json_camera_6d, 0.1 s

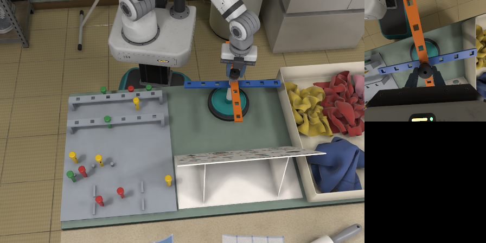R 180 -166 1269, -1 50 86, 99 9 -5, 34. Camera 1208, 1 -50 -87
{"arm": {"position": [0.180, -0.166, 1.269], "rotation": [0.100, -0.859, 0.501, 0.995, 0.089, -0.046], "gripper": 0.034}}

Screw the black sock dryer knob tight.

{"arm": {"position": [0.180, -0.166, 1.269], "rotation": [0.378, -0.798, 0.469, 0.926, 0.330, -0.186], "gripper": 0.000}}
